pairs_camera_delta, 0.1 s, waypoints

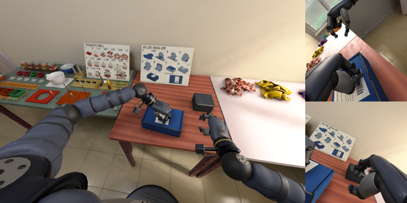R 235 106 535, -9 11 99, 24 -96 13, 28, tips 15 25 125, 24 68 125, 6 68 125, -10 40 66, -21 39 60. L 61 108 628, 14 71 69, -95 -10 30, 0, tips 15 -43 121, 25 -51 126, 5 -48 124, -10 -42 60, -21 -41 54. Base. Camera 616, 0 -69 -73

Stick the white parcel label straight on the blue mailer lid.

R: position x=+0 y=+0 z=+1 rotation rx=+0.1 ry=+0.2 rz=+0.0 grip=+10 thumb thumb_x=+0 thumb_y=-8 thumb_z=+0 index index_x=+0 index_y=+7 index_z=+0 middle middle_x=+0 middle_y=+8 middle_z=+0 ring ring_x=+0 ring_y=+0 ring_z=+0 little little_x=+0 little_y=+0 little_z=+0 | L: position x=-2 y=-5 z=-4 rotation rx=-0.6 ry=-0.6 rz=-0.4 grip=+1 thumb thumb_x=-1 thumb_y=+5 thumb_z=+1 index index_x=+0 index_y=-1 index_z=+1 middle middle_x=-1 middle_y=-6 middle_z=+2 ring ring_x=+0 ring_y=+0 ring_z=+1 little little_x=+0 little_y=+0 little_z=+1 | base forward=+0 left=+0 turn_left=+0.0
